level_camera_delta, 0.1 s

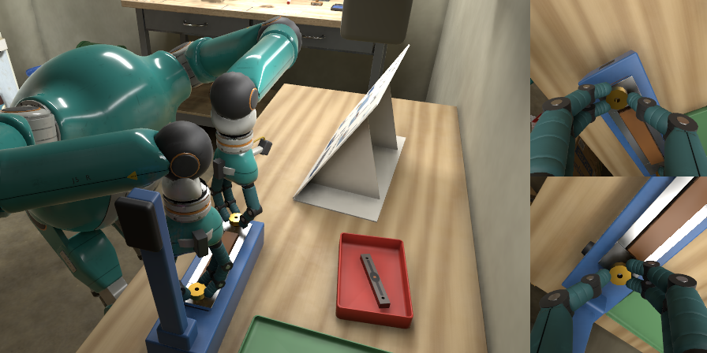R -94 496 454, 0 100 0, 87 0 50, 16, tips 0 -17 145, 12 17 146, -12 15 146. L -42 496 628, 0 100 1, 69 0 -72, 17, tips 0 18 145, 12 -16 147, -12 -16 146. Base. Camera 588, 1 55 84, 100 -2 0

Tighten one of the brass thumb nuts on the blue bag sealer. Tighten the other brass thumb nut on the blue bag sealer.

R500499500500555500485t500514494i500490496m500489496 L500500500500555500485t500485494i500513496m500510497 B500500500
